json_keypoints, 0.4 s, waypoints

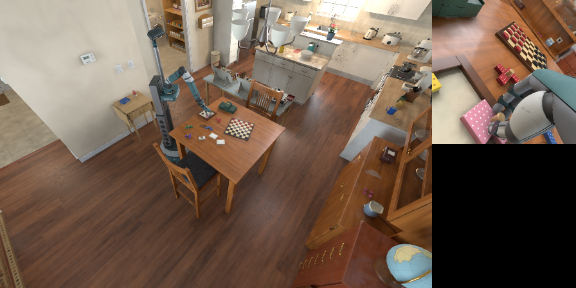R 566 -230 40, 2 -6 -100, 92 -38 4, 13, tips 15 33 125, 24 61 126, 7 61 126. Base. Camera 741 -1996 1535, -3 65 -76, 100 5 1
{"arm": {"points": [563.1, -222.8, 159.7, 550.4, -223.7, 39.3, 580.6, -236.1, 40.6], "thumb": [15.4, 33.0, 124.7], "index": [23.8, 60.5, 125.5], "middle": [6.7, 60.6, 125.6]}, "base": [0.0, 0.0, 0.000]}

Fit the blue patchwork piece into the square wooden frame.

{"arm": {"points": [563.1, -223.0, 159.8, 545.9, -221.9, 39.1, 585.1, -238.0, 40.8], "thumb": [15.5, 27.7, 124.7], "index": [23.8, 65.9, 125.6], "middle": [6.7, 66.3, 125.6]}, "base": [-0.3, 0.0, 0.000]}
